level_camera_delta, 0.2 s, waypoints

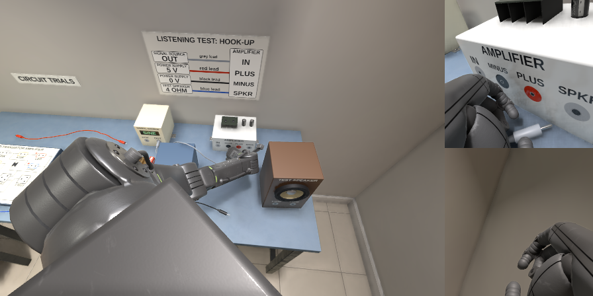R 508 367 8, 18 78 60, 75 -50 43, 8, tips 15 24 91, 15 55 92, 6 36 62, -8 34 55, -18 33 50. L 72 774 538, 29 88 37, 79 0 -61, 14, tips 14 -21 90, 14 -58 92, 5 -36 62, -8 -34 56, -18 -33 50. Base. Head 46 53. Camera 1591, 0 80 60, 100 0 0

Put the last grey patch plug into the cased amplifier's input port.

R500500500t500500500i500500500m500500500r500500500l500500499 L501514503500500500501t500500500i500500500m500500500r500500500l500500500 B500500500 E500500
